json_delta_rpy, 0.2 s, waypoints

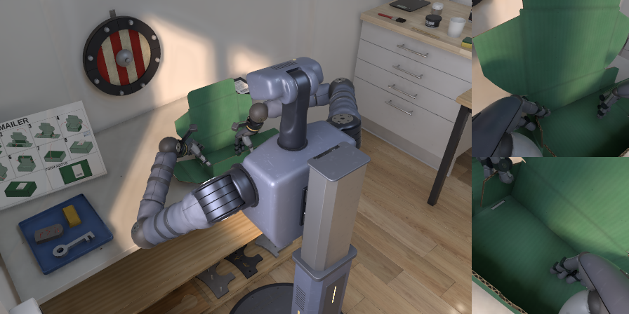R 484 -165 33, -27 5 -96, 96 3 -27, 95, tips 16 -6 123, 21 103 125, 5 104 125, -12 103 122, -28 102 103. L 521 4 86, -25 -59 -77, -95 30 8, 96, tips 15 12 123, 21 -104 125, 8 -107 125, -14 -98 124, -28 -103 103. Base. Camera -621 634 1143, 64 -43 -64, -58 -81 -3

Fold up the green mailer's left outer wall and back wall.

{"right": {"position": {"x": -3.8, "y": -0.9, "z": -15.0}, "rotation": {"roll": 0.4, "pitch": 3.7, "yaw": 0.0}, "grip": 1.00, "thumb": {"thumb_x": -0.4, "thumb_y": 1.8, "thumb_z": 0.4}, "index": {"index_x": -0.1, "index_y": 0.0, "index_z": 0.2}, "middle": {"middle_x": 0.4, "middle_y": 5.2, "middle_z": 1.6}, "ring": {"ring_x": 0.1, "ring_y": 0.2, "ring_z": 0.0}, "little": {"little_x": 0.1, "little_y": 0.2, "little_z": -0.1}}, "left": {"position": {"x": 4.1, "y": 0.1, "z": -7.6}, "rotation": {"roll": 0.5, "pitch": 1.6, "yaw": 0.1}, "grip": 0.92, "thumb": {"thumb_x": -0.3, "thumb_y": 0.0, "thumb_z": 0.1}, "index": {"index_x": -2.1, "index_y": -2.0, "index_z": -1.0}, "middle": {"middle_x": -3.1, "middle_y": 38.3, "middle_z": -10.0}, "ring": {"ring_x": 1.0, "ring_y": 19.2, "ring_z": -4.5}, "little": {"little_x": 1.0, "little_y": 13.7, "little_z": 3.6}}, "base": {"forward": 0.1, "left": 0.0, "turn_left": 0.0}}
